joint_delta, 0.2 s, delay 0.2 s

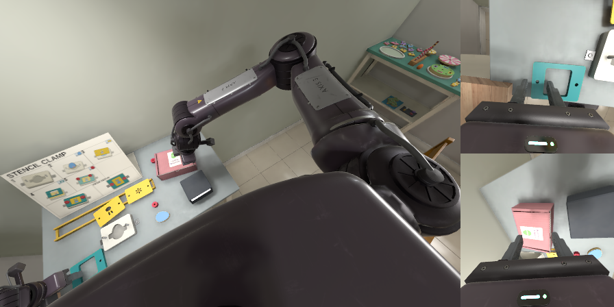R joints 91 23 -113 103 -54 -23 83, 492 -13 158, 37 15 -92, -93 15 -34, 60. L joints 60 95 -111 100 -31 -6 -82, 282 521 27, 14 2 -99, 13 -99 0, 39. Torso joints 845. Base. Camera 114 -29 727, 44 -24 -86, -47 -88 0

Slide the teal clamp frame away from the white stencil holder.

L491479493482516503505497 B500500500
